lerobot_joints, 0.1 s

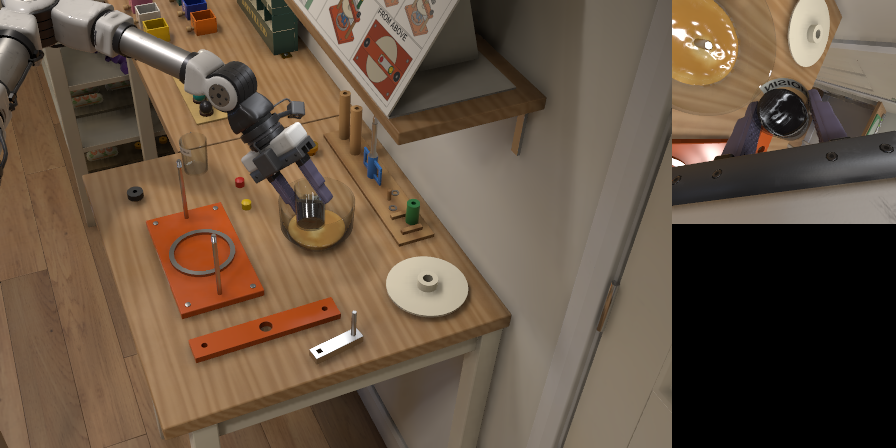R joints -68 98 95 120 79 39 88, 741 -67 131, 37 -58 -72, 55 -49 67, 50. Torso joints 665. Base. Camera 347 -1037 1028, 30 68 -67, 92 -40 2
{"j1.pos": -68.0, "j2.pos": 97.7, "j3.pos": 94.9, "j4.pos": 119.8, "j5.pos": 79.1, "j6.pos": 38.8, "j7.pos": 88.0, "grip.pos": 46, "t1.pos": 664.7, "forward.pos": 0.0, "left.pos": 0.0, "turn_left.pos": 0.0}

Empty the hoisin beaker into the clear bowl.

{"j1.pos": -68.6, "j2.pos": 93.6, "j3.pos": 93.7, "j4.pos": 116.9, "j5.pos": 71.6, "j6.pos": 41.1, "j7.pos": 89.0, "grip.pos": 37, "t1.pos": 664.8, "forward.pos": 0.0, "left.pos": 0.0, "turn_left.pos": 0.0}
